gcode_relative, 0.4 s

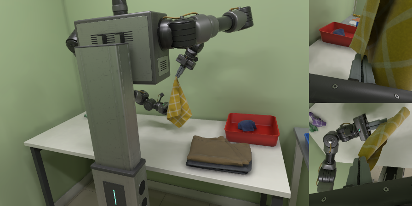R 475 -104 390, -12 53 -84, -16 -84 -51, 2. L 483 -95 154, -4 -99 -14, -100 4 0, 2. Base. Camera -789 -499 636, 87 39 -30, 39 -92 -8

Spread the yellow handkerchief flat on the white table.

T1 G91 G1 X0.0 Y0.0 Z0.0 A0.0 B0.0 C0.0 S4.2
T2 G91 G1 X-2.1 Y0.5 Z-0.3 A0.0 B0.0 C0.0 S0.4
